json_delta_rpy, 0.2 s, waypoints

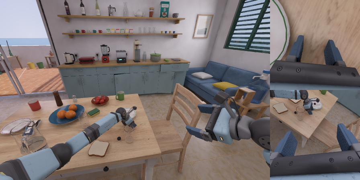R 526 -53 388, 48 78 -40, 86 -32 40, 94. L 757 318 22, 43 -32 -85, -60 -80 0, 50. Camera 152 36 663, 82 35 -45, 39 -92 0

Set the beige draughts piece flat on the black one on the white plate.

{"right": {"position": {"x": -0.1, "y": 0.3, "z": 0.0}}, "left": {"position": {"x": -0.5, "y": 0.9, "z": 14.0}, "rotation": {"roll": 0.0, "pitch": 0.0, "yaw": 0.5}, "grip": 0.45}}
